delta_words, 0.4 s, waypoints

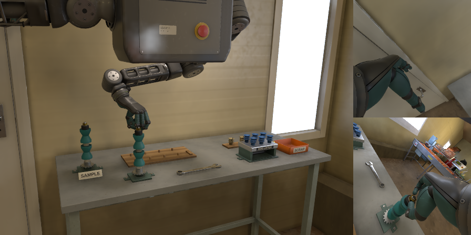R -144 316 1097, 7 100 -5, 82 -8 -57, 12, tips 17 28 107, 17 66 108, 6 43 74, -10 40 66. L -611 -89 1172, 0 100 0, 41 0 -91, 96, tips 15 12 123, 21 -106 124, 4 -106 125, -13 -107 122. Base. Camera 509, 0 23 97, 100 -1 0

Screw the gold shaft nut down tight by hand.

R right 3 near 1 tipaway 1 ccw 51 close 1t500500500i500500500m500500500r500500500 L right 0 tipaway 0 B500500500
